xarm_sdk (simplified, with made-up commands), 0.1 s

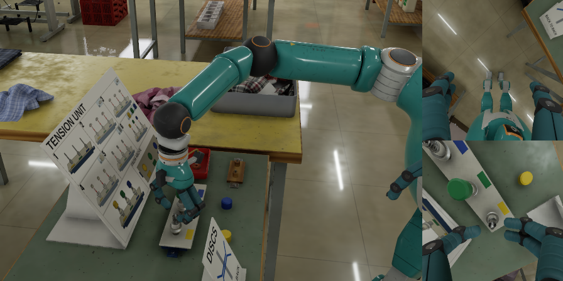R 618 -385 87, 0 0 -100, -18 98 0, 35, tips 0 -27 129, 12 25 130, -12 25 131. L 435 63 284, 0 0 -100, 0 -100 0, 126, tips 0 75 145, 12 -74 147, -12 -74 147. Camera 1033 243 734, -54 -66 -52, -77 63 0
right.set_servo_cartesian([617.6, -384.9, 86.6, -179.7, 0.2, -169.4])
right.set_gripper_position(236)
right.move_thumb(0.0, -26.9, 129.2)
right.move_index(11.5, 25.0, 130.0)
right.move_middle(-11.5, 25.4, 130.9)
left.set_servo_cartesian([435.1, 63.0, 284.3, 180.0, -0.1, 0.1])
left.set_gripper_position(850)
left.move_thumb(0.0, 75.1, 145.4)
left.move_index(11.5, -74.1, 146.5)
left.move_middle(-11.5, -74.1, 146.5)

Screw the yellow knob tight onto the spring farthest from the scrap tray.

right.set_servo_cartesian([617.5, -384.9, 103.6, -179.8, 0.1, -169.4])
right.set_gripper_position(238)
right.move_thumb(0.0, -26.9, 129.3)
right.move_index(11.5, 25.4, 130.0)
right.move_middle(-11.5, 26.0, 130.8)
left.set_servo_cartesian([435.2, 63.3, 283.8, 180.0, 0.0, 0.1])
